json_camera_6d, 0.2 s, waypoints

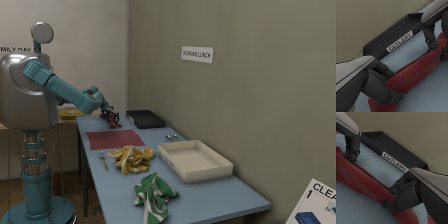R -389 73 1828, -12 91 39, 92 -5 38, 7, tips 15 31 126, 22 51 126, 4 57 126. L -447 40 1947, 1 100 9, -92 4 -38, 22, tips 15 -23 125, 21 -61 125, 4 -58 126. Base. Camera 551, 5 -97 -24
{"right": {"position": [-0.389, 0.073, 1.828], "rotation": [-0.365, -0.405, 0.838, 0.924, -0.046, 0.380], "gripper": 0.007, "thumb": [0.015, 0.031, 0.126], "index": [0.022, 0.051, 0.126], "middle": [0.004, 0.057, 0.126]}, "left": {"position": [-0.447, 0.040, 1.947], "rotation": [0.387, 0.075, -0.919, -0.922, 0.043, -0.385], "gripper": 0.022, "thumb": [0.015, -0.023, 0.125], "index": [0.021, -0.061, 0.125], "middle": [0.004, -0.058, 0.126]}, "base": [0.000, 0.000, 0.000]}

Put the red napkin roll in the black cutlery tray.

{"right": {"position": [-0.389, 0.074, 1.828], "rotation": [-0.364, -0.405, 0.839, 0.924, -0.043, 0.381], "gripper": 0.000, "thumb": [0.017, 0.051, 0.120], "index": [0.020, 0.039, 0.122], "middle": [0.004, 0.051, 0.123]}, "left": {"position": [-0.447, 0.040, 1.946], "rotation": [0.388, 0.075, -0.919, -0.922, 0.042, -0.386], "gripper": 0.000, "thumb": [0.017, -0.040, 0.121], "index": [0.020, -0.052, 0.122], "middle": [0.004, -0.052, 0.123]}, "base": [0.000, 0.000, 0.000]}
